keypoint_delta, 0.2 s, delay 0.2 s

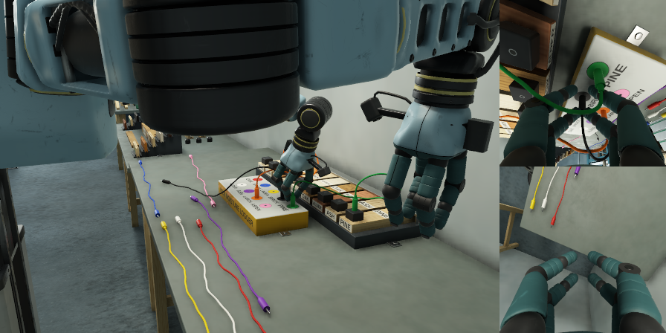R 194 191 458, -6 100 6, 71 0 71, 14, tips 19 -15 131, 19 15 131, -19 15 131, -19 -15 131. L 92 347 1009, -24 92 30, -77 1 -64, 14, tips 19 15 131, 19 -15 131, -19 -9 129, -19 8 129. Base. Camera 419, 0 27 96, 100 2 0

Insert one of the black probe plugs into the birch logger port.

R502500502497501497504501503t500500501i500500500m500500500r500500500 L499500503504501500497502494t500500500i500499500m500512496r500490496 B500500500
